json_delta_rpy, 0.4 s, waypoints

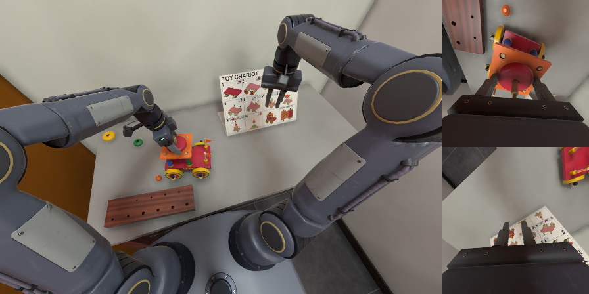R 430 -334 272, 0 0 -100, 49 87 0, 26. L 441 34 168, 1 -25 -97, 100 3 1, 77. Base. Camera 41 -22 670, 54 -17 -82, -29 -96 0

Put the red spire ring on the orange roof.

{"right": {"position": {"x": 0.2, "y": -0.1, "z": -0.2}, "rotation": {"roll": -0.1, "pitch": 0.0, "yaw": 0.0}}, "left": {"position": {"x": 0.2, "y": -0.2, "z": 0.3}, "grip": 0.81}}
